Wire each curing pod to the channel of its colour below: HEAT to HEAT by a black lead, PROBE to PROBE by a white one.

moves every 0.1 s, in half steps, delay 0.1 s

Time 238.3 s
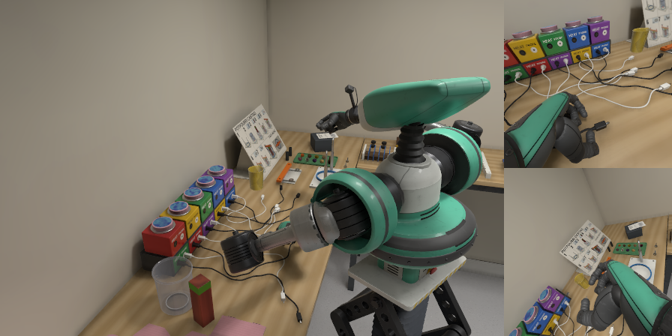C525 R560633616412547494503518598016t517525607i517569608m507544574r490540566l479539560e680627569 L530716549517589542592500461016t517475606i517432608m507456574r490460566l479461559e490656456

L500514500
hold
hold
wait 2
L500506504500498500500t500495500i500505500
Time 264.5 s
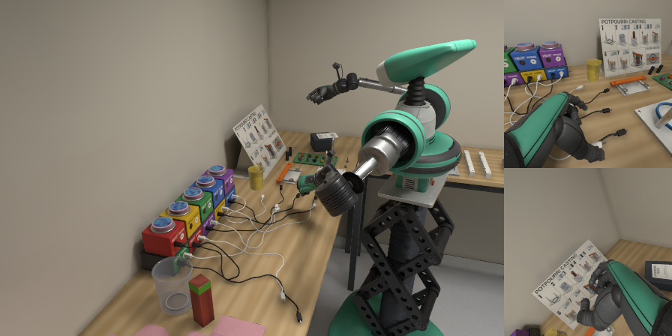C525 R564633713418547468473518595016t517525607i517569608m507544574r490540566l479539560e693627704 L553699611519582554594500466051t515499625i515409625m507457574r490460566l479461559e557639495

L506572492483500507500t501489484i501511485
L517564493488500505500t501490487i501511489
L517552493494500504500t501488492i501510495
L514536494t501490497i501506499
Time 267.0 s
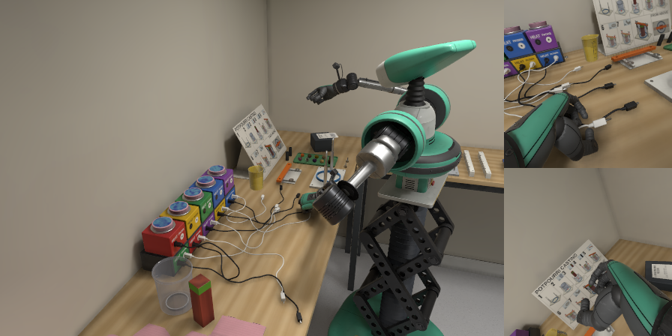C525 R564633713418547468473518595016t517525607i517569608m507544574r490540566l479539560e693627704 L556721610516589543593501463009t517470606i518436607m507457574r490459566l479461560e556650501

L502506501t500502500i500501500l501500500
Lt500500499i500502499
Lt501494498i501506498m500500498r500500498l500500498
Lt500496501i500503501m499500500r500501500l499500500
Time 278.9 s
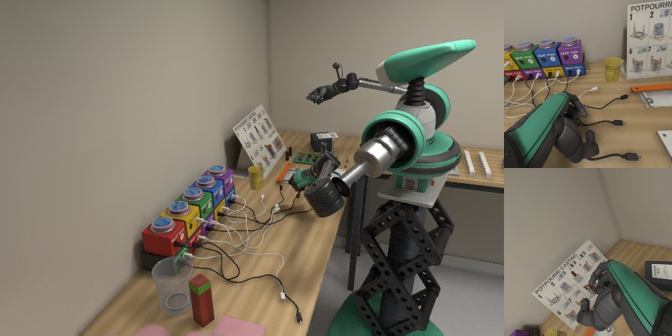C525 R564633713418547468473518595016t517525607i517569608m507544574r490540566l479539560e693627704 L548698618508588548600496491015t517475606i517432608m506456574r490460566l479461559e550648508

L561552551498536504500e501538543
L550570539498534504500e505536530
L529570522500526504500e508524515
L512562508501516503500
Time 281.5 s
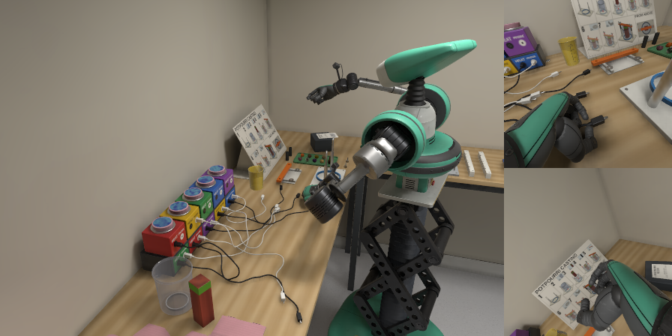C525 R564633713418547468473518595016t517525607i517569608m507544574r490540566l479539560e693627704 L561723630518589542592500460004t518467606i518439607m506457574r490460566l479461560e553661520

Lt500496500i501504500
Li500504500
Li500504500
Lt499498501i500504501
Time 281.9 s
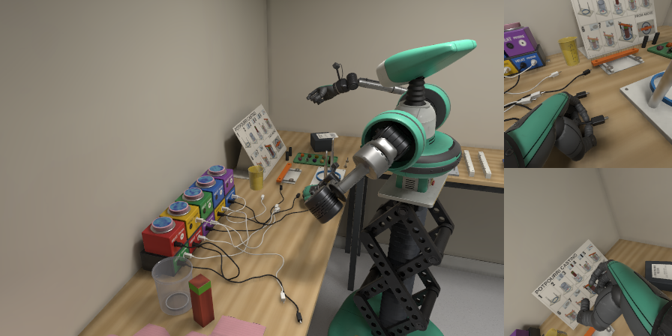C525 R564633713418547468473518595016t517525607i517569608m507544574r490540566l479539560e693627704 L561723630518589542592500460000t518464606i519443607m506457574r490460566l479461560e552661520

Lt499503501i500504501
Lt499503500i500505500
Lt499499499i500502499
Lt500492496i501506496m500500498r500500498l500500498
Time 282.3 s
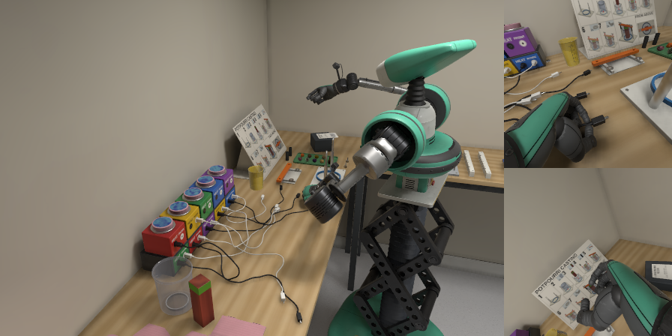C525 R564633713418547468473518595016t517525607i517569608m507544574r490540566l479539560e693627704 L561723630518589542592501460000t518465606i519447608m506457574r490460566l479461560e552661520

Lt501487494i502510494m500500497r500500497l501500497
Lt501487493i502511493m500500497
Lm500500497r500500497l501499497
L500504500t501488494m500500497r500500497
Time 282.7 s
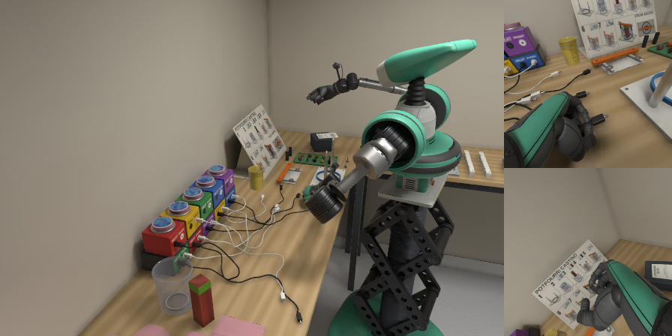C525 R564633713418547468473518595016t517525607i517569608m507544574r490540566l479539560e693627704 L561723630518589542592500460000t519463605i520447607m506457571r490460563l479461557e553661520

Lm500500497l500500498
Lm500500497r500500497l500500498
L500500500
L495482502m500500497r500500497l500499498
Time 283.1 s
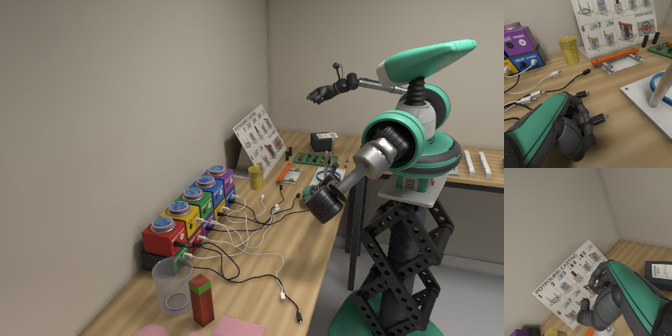C525 R564633713418547468473518595016t517525607i517569608m507544574r490540566l479539560e693627704 L561724630518589542592500460000t519462605i520447607m506457567r490460560l479460554e553661520

L486460502500498500500t501490495i501510495m500500497l500499498
L472436497501486498500t500493497i500506497m500500497r500499498e482472495
L458422490502476496500t500495498m500499498l500499498
L438426475501470494500t500494497
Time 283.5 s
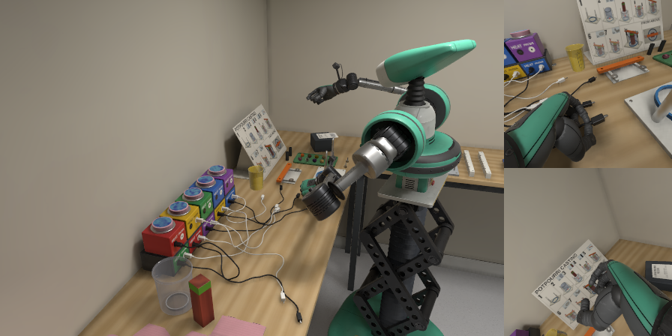C525 R564633713418547468473518595016t517525607i517569608m507544574r490540566l479539560e693627704 L557713629516589543594499467000t518463606i519447608m506456564r491459557l479459552e551658519

L424440464501468494500t500492496i501508496m500499499r499499499
L416458453503468495500t500493497i501506497m500499499
L411472446503468495500t500494497r499499499
L410480443501468494500r500498499
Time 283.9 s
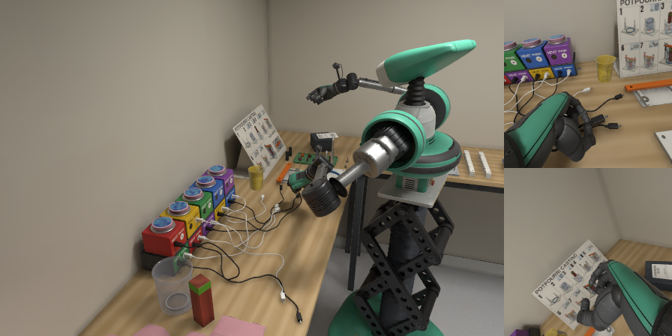C525 R564633713418547468473518595016t517525607i517569608m507544574r490540566l479539560e693627704 L540702621509587548599495490000t518463606i519447608m506455563r490458556l478458551e549650512

L410482443501468494500e503458463
L412484439502468496500
L416482435502466496500
L421482431500466496500
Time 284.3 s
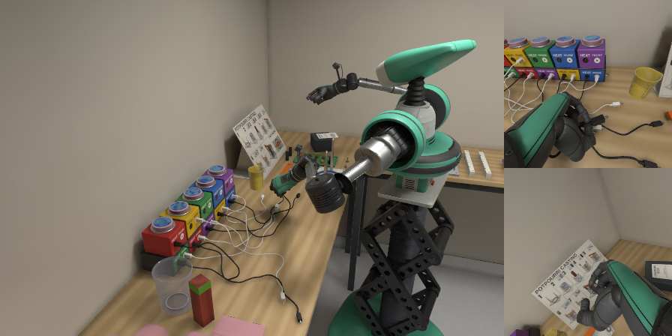C525 R564633713418547468473518595016t517525607i517569608m507544574r490540566l479539560e693627704 L521698608500586551599491514000t518463606i519447608m506455562r490457556l478458550e550642504

L424480425501468494500
L428480421503468495500
L432480418502468496500
L434482417500468496500
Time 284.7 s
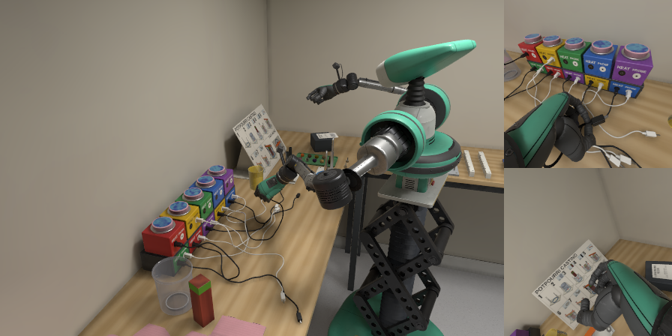C525 R564633713418547468473518595016t517525607i517569608m507544574r490540566l479539560e693627704 L505693591492586551592487537000t518463606i519447608m506455562r490457556l478458550e554634496

L437482416501468494500
L438480415501468494500
L436480414500466496500
L435480415502466496500
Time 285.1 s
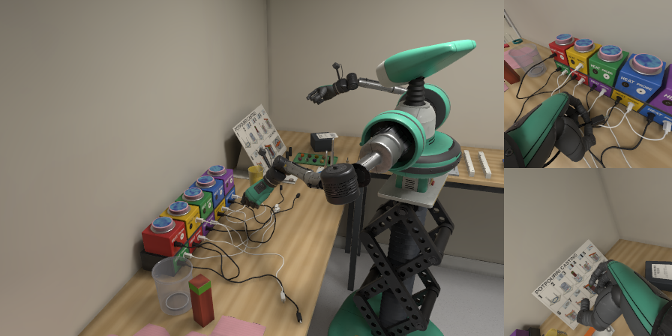C525 R564633713418547468473518595016t517525607i517569608m507544574r490540566l479539560e693627704 L491689572483586549580483558000t518463606i519447608m506455562r490457556l478458550e558627490

L437480416503468495500
L437478416501468494500
L435480415500468496500
L434488419502468496500
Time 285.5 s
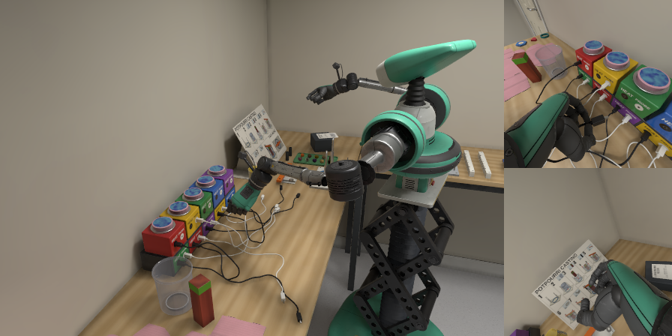C525 R564633713418547468473518595016t517525607i517569608m507544574r490540566l479539560e693627704 L477685554475586545562479575000t518463606i519447608m506455562r490457556l478458550e560623488

L432500423503468495500
L428522439501468494500t501493496i501507496
L430542457500470496500t501491496i501508495e463536542
L444552483499476497500t501490495i502509494e467534544
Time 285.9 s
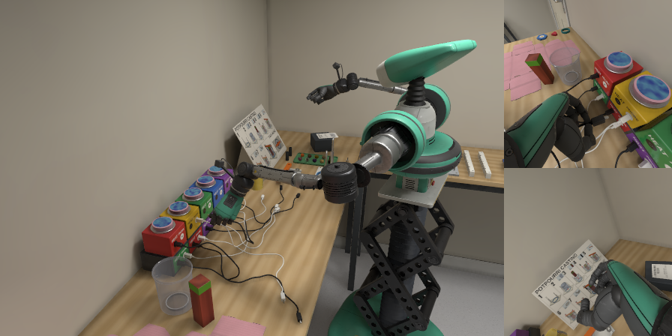C525 R564633713417547468473518595016t517525607i517569608m507544574r490540566l479539560e693627704 L462687538469586540542475587000t518463606i519447608m506455562r490457556l478458550e558626491

L460548500500484500500t501489494i502510494e473534540
L478542507500492500500t501488493i502511493
L487528507t502487492i503513492
L494512504t501488493i502511493
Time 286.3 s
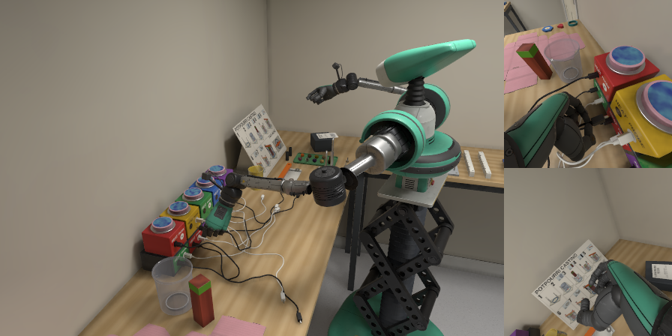C525 R564633713418547468473518595016t517525607i517569608m507544574r490540566l479539560e693627704 L454697537466586537533474591000t518462606i520447608m506455562r490457556l478458550e551633499

Lt501492496i501507496
Lt500494497i501506497
hold
hold
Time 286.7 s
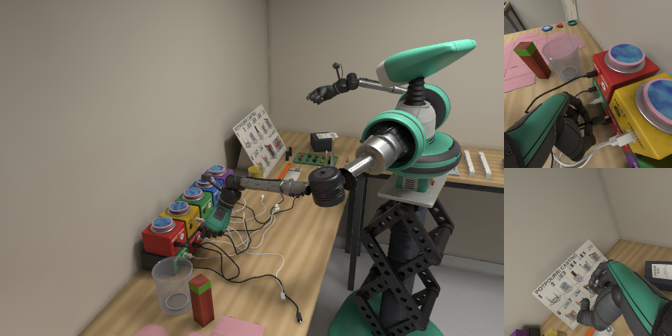C525 R564633713418547468473518595016t517525607i517569608m507544574r490540566l479539560e693627704 L454698538466586537533474591000t518463606i519447608m506455562r490457556l478458550e551634500

hold
hold
L494496504500498500500
L487494504500496500500
L486494506500496500500
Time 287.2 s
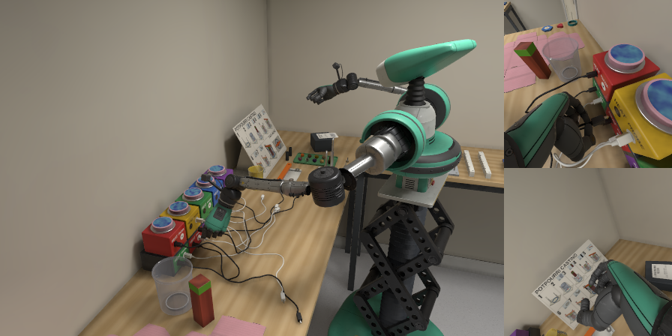C525 R564633713418547468473518595016t517525607i517569608m507544574r490540566l479539560e693627704 L453698538465586537532474591000t518463606i519447608m506455562r490457556l478458550e550634501

L488496505502496501500
hold
L498498499499498502500
hold
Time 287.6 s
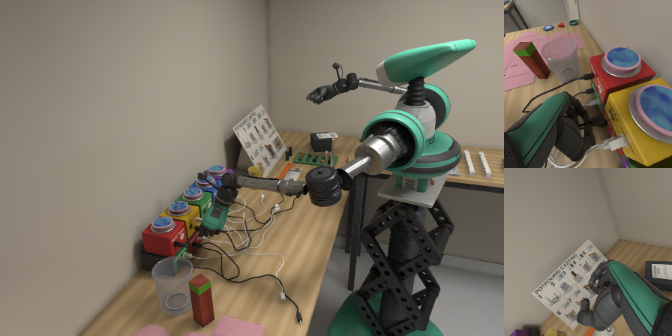C525 R564633713418547468473518595016t517525607i517569608m507544574r490540566l479539560e693627704 L451697539464586537530473592000t518463606i519447608m506455562r490457556l478458550e549635503

L502500501500500500500
hold
L500500500
hold
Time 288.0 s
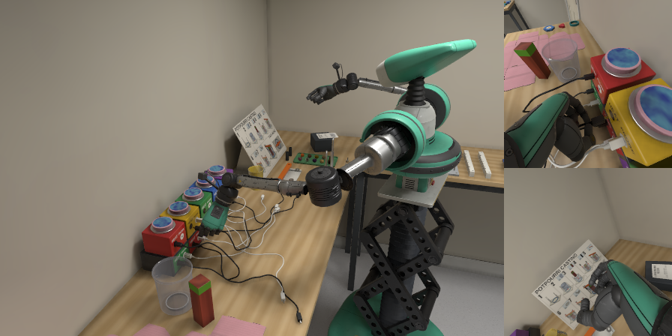C525 R564633713418547468473518595016t517525607i517569608m507544574r490540566l479539560e693627704 L451697539464586536530474592000t518463606i519447608m506455562r490457556l478458550e549635503

L495498502
L492496503
L488496505
L488498505
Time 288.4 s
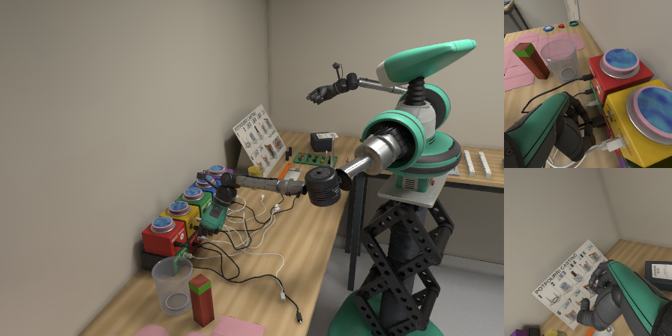C525 R564633713418547468473518595016t517525607i517569608m507544574r490540566l479539560e693627704 L449696539464586536530474592000t518463606i519447608m506455562r490457556l478458550e549636504

L491496504
L491494504t501493497
Lt502491496i502508495
L494498504t502490495i502509494
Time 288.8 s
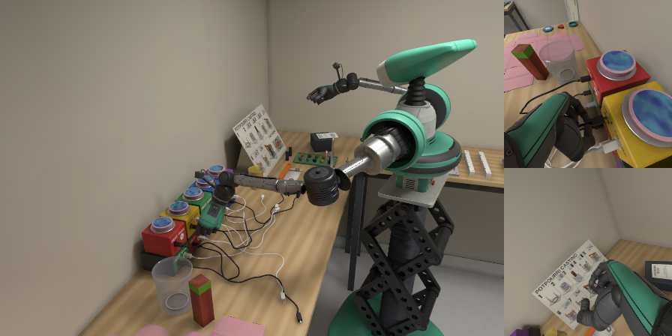C525 R564633713417547468473518595016t517525607i517569608m507544574r490540566l479539560e693627704 L448696539464586536530474592000t517463606i519447608m506455562r490457556l478458550e548636506

Lt502489494i502511493
L495498506t502488493i501512492
Lt502486492i502513491
hold
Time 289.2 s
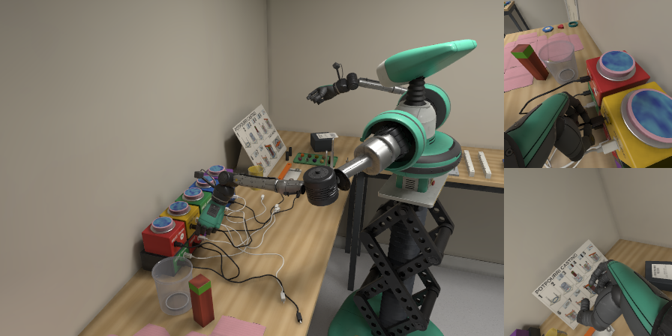C525 R564633713418547468473518595016t517525607i517569608m507544574r490540566l479539560e693627704 L448696539464586536530474592000t516462606i519447608m506455562r490457556l478458550e547637506

hold
hold
L492498507
L487496509
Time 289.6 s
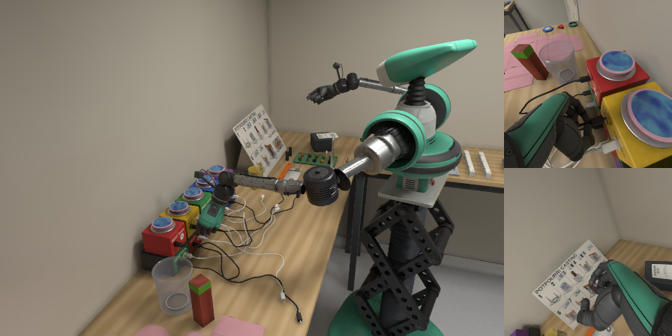C525 R564633713417547468473518595016t517525607i517569608m507544574r490540566l479539560e693627704 L448696539464586536530474592000t516462606i519447608m506455562r490457556l478458550e547637506

L483496511
L482496513
L480498512
L480496512
